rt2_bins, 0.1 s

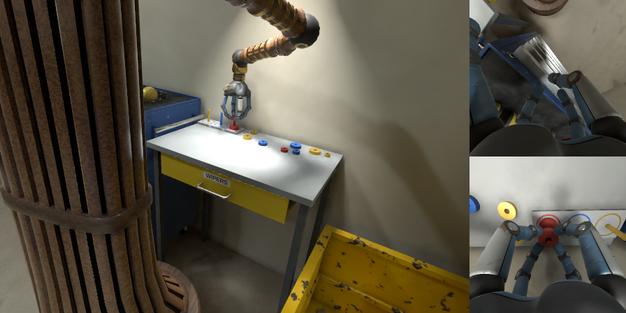R 714 -184 943, 0 0 -100, 87 50 0, 38, tips 0 -27 178, 30 1 178, 1 30 178, -27 1 178. L 398 339 1033, 0 0 -100, -99 14 0, 20, tips 0 14 179, 140 0 161, 0 -26 179, -45 0 179. Base. Camera -623 -560 1342, 88 24 -41, 30 -95 8

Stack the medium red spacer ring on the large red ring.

0 128 128 126 128 128 128 225 128 128 128 128 128 128 128 128 128 128 128 128 128 128 128 128 128 128 229 128 128 128 128 128 128 128 128 128 128 128 128 128 128 128
